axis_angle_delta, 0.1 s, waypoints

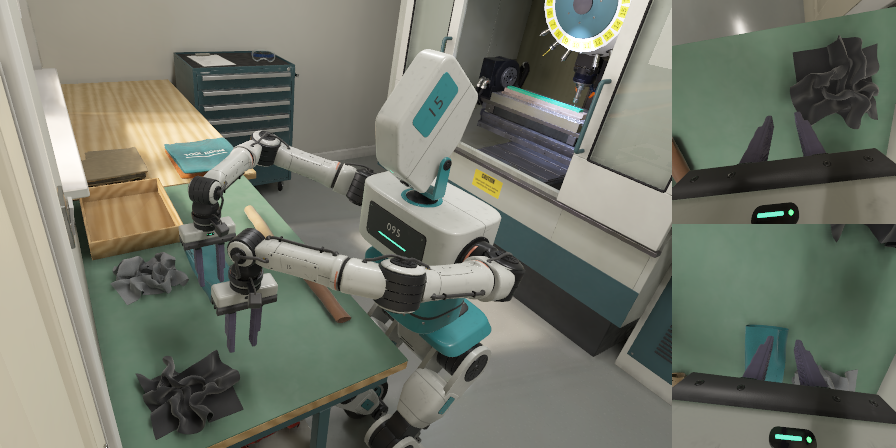R 513 -272 72, 0 1 -100, 100 -10 0, 39. L 542 -25 72, 5 -4 -100, 99 -10 5, 40. Base. Camera 850 662 837, -53 -67 -51, -81 58 8

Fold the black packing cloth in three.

right position: 0.1 0.2 0.0; rotation: 0.00 0.00 1.00 1.0
left position: 0.2 0.4 0.0; rotation: 0.97 0.12 0.19 0.4; gripper: 4.1
base: 0.0 0.0 0.0
